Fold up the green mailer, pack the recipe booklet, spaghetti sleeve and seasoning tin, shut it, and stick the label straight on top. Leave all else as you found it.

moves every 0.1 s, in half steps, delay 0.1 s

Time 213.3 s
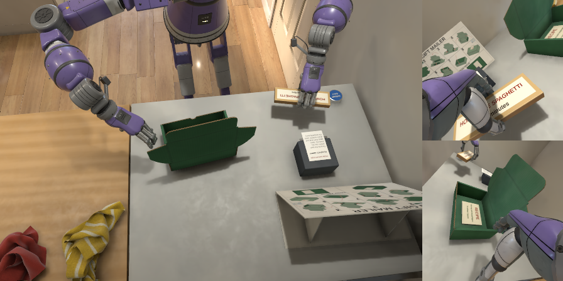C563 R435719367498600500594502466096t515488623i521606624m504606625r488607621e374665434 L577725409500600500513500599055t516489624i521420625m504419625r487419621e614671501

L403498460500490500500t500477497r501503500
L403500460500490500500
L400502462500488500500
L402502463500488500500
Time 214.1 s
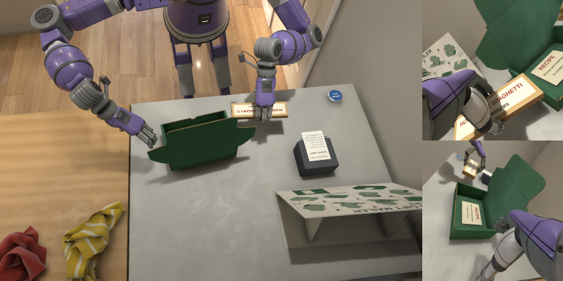C563 R435719367498600500594502466096t515488623i521606624m504606625r488607621e374665434 L536726393500600501497499600055t515489624i521420625m504419625r488419621e588710464

L402502463498488501500
L402504463498490501500
L402504463500490500500e417500437
L402502463500488500500e428482432
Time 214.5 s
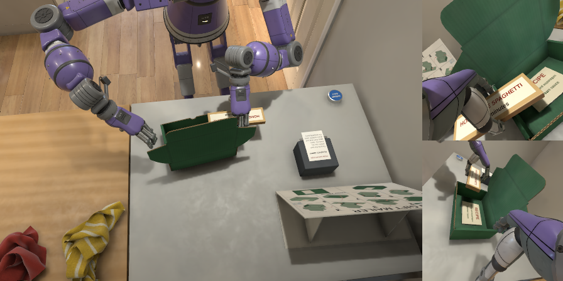C563 R435719367498600500594502466096t515488623i521606624m504606625r488607621e374665434 L512727384499600501487499599055t515489624i521420625m504419625r488419621e564715445

L405502464500488500500e427478438
L404502462500488500500e415482450
L402502463498488501500e411482457
L410500467498490501500e427470457
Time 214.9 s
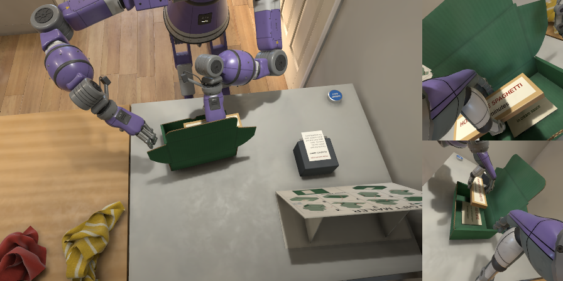C563 R435719367498600500594502466096t515488623i521606624m504606625r488607621e374665434 L492727377500600501478499598055t515489625i521420625m504419625r488419621e547710434

L442500480e458474468
L480498491e490488488
hold
L503500501
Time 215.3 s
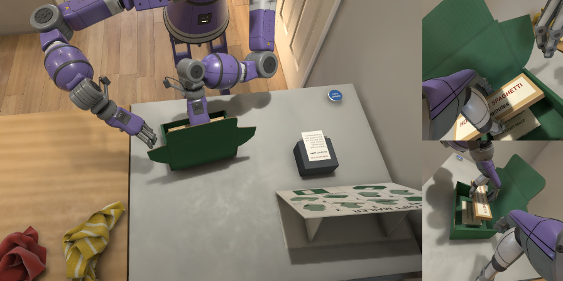C563 R435719367498600500594502466096t515488623i521606624m504606625r488607621e374665434 L484727374500600500476499597055t515489625i521420625m504419625r488419621e541707430

hold
hold
L500538500e516498499
L500576500e521508510
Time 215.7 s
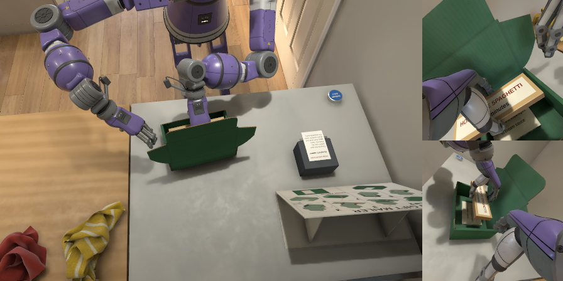C563 R435719367499600500594501466096t515488623i521606624m504606625r488607621e374665434 L484730374499600500476500597055t515489625i521420625m504419625r488419621e543707430

L503592501e513520520
L498586501e503524524
L500562500t499477496i499514498
L501534502
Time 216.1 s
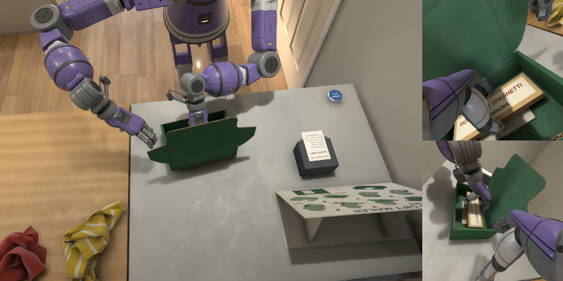C563 R435719367499600500594502466096t515488623i521606624m504606625r488607621e374665434 L484748374500600501476499597055t515489624i521420625m504419625r488419621e544711434

L501510502
hold
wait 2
L499500498t502464492i500520496m501511497r500505500
L499504498t502467493i500519497m501510498r500504500
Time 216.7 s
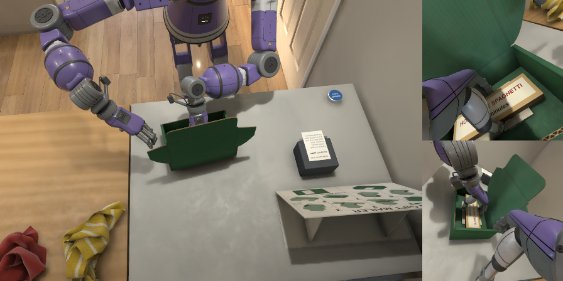C563 R435719367499600500594502466096t515488623i521606624m504606625r488607621e374665434 L484749374499600500476499597054t514489624i521420625m504419625r488419621e544712435

L500502500t500489499i500506499m500503499r500501500
Lt500501500i500499500m499499500r500499500
Lt500501500i499498500m499498500r500498500
L500500500t500502500i500498500m500498500r500498500
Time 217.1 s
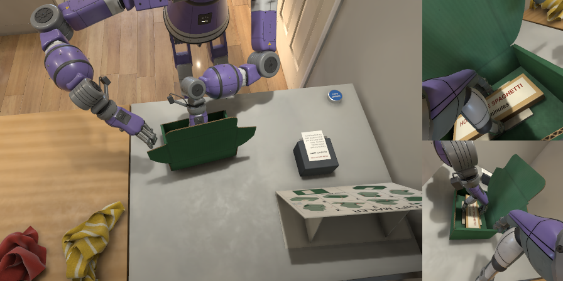C563 R435719367499600500594502466096t515488623i521606624m504606625r488607621e374665434 L484750374499600500476500597056t515490624i521419625m504419625r488419622e544712435

Lt500502500i500498500m500497500r500497500
Lt500505500i500495500m500495500r500494500
Li500494500m500494500r500494500
Li500495500
Lt500501500r500498500
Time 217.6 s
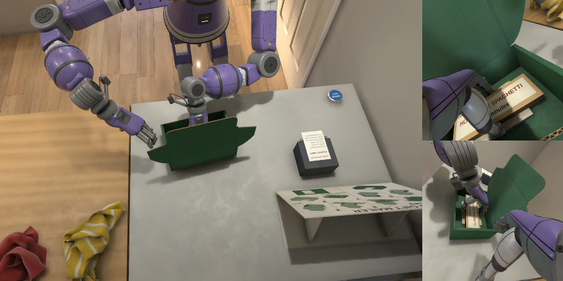C563 R435719367499600500594502466096t515488623i521606624m504606625r488607621e374665434 L484750374499600500476499597067t515496624i521413625m504413625r488412622e544712435

L500496500
L500476500t500499500
L500454500
L500442500
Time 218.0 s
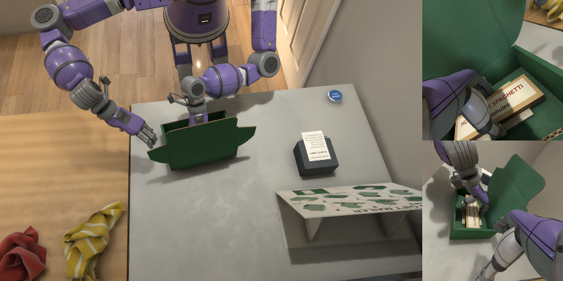C563 R435719367499600500594502466096t515488623i521606624m504606625r488607621e374665434 L484746374499600500476499597070t514496624i521411625m504411625r488410622e544711434

L504438500t501502500i500497500m500497500r500497500e501480480
L518434503497500499500t501504500i500496500m500496500r500496500e516478480
L537432509493500497500
L565452520493502497500t500502500
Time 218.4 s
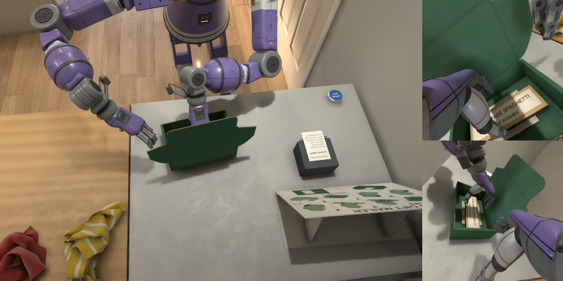C563 R435719367499600500594501466096t515488623i521606624m504606625r488607621e374665434 L487733375499600498476501597075t515498624i521408625m504408625r488407622e548707431

L590478525493504497500
L606494527493504497500
L608496528493502497500e602498548
L607498529494502499500e602492555
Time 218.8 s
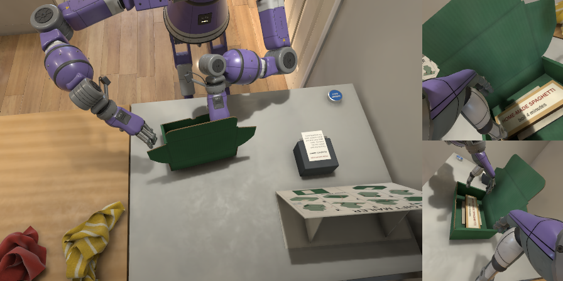C563 R436719367499600500594501466096t515488623i521606624m504606625r488607621e374665434 L506728379501600493478507597077t515500624i521407625m504407625r488407622e567708439

L607498529494502499500e602488565
L605500530493502497500e595482574
L608500531493502497500e594472583
L609504532497502499500e591462589
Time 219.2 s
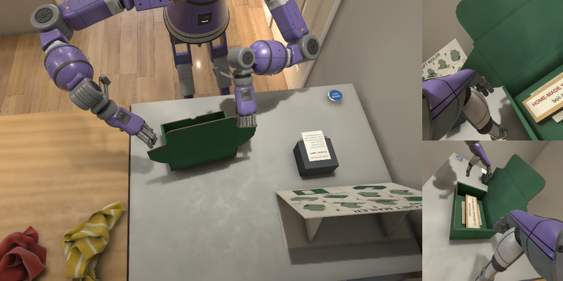C563 R435719367499600500594501466096t515488623i521606624m504606625r488607621e374665434 L529727385502599488480513597077t515500624i521407625m504407625r488407622e588704454

L609508532500502500500e586454592
L607508533503502501500e577442593
L605508534503502501500e567434593
L607508533503502501500e560422593
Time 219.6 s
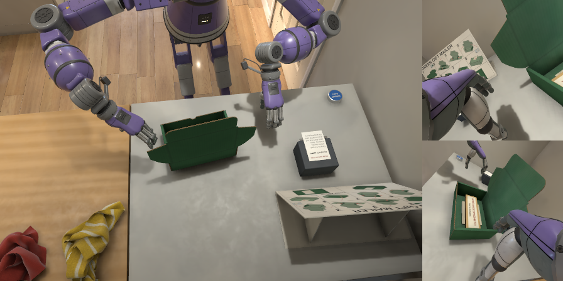C563 R435719367499600500594501466096t515488623i521606624m504606625r488607621e374665434 L551729392502599488482512598077t515500624i521407625m504407625r488407622e605692473

L607510533503502501500
L605508534503502501500
L605510537503502501500
L600508545503502501500
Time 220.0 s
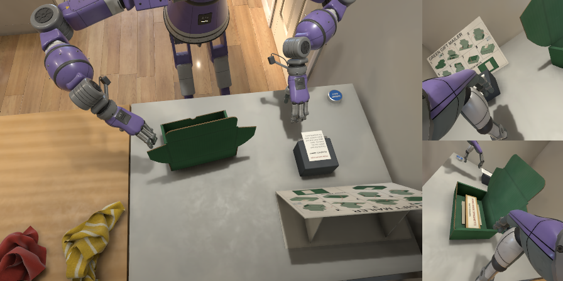C563 R435719367499600500594501466096t515488623i521606624m504606625r488607621e374665434 L572730398501599489483511598077t515500624i521407625m504407625r488407622e613678487

L597506552506500501500
L594506558506500501500
L592506562506500501500
L591508563507500500500
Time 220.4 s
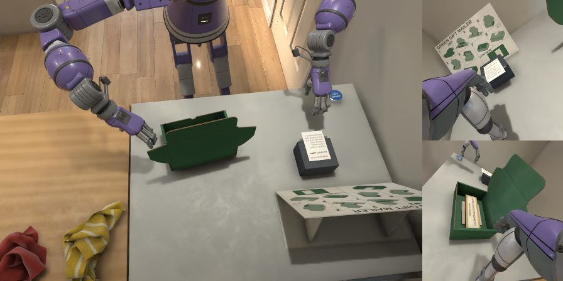C563 R435719367499600500594501466096t515488623i521606624m504606625r488607621e374665434 L595732410501600493484507598077t515500624i521407625m504407625r488407622e615652503

L591508563508500502500
L591510563508500502500
L584512560506500501500
L569534548506500501500e498484497
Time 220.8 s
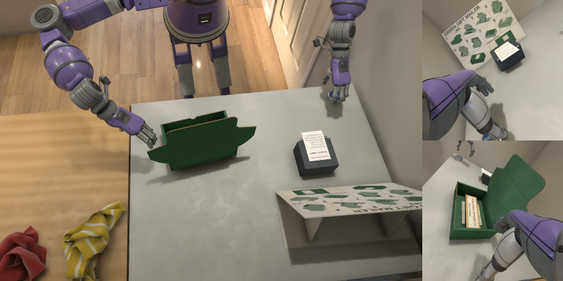C563 R435719367499600500594501466096t515488623i521606624m504606625r488607621e374665434 L614734423500600498484502599077t515500624i521407625m504407625r488407622e613638506

L547552532e506520494
L521542515e506524491
Le502508499
hold
